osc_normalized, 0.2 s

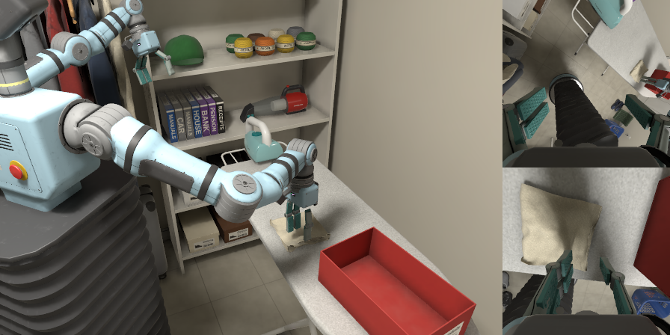R 299 -551 942, -6 -5 -100, -55 -83 7, 47. L 520 17 1235, -8 -34 -94, -12 -93 35, 120. Camera -481 -766 1624, 78 36 -52, 40 -92 -3

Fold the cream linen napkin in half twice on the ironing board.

[0.014, -0.005, -0.020, 0.000, -0.026, -0.202, 0.30, 0.000, 0.000, 0.000, 0.000, 0.000, 0.000, -1.00]
